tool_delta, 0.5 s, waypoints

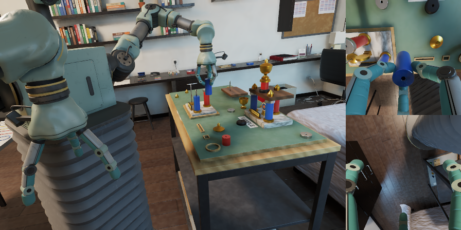R -214 230 330, 0 100 0, 64 0 77, 142, tips 0 -82 147, 71 41 147, -71 41 147. L 150 241 1008, 0 100 0, 58 -1 -82, 27, tips 0 23 146, 18 -14 146, -16 -9 146. Base. Camera 463, -4 37 93, 99 10 0

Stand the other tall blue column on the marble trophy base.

R500500499500500500500 L534365469501500479485t500490496i489512494m510505495 B500500500
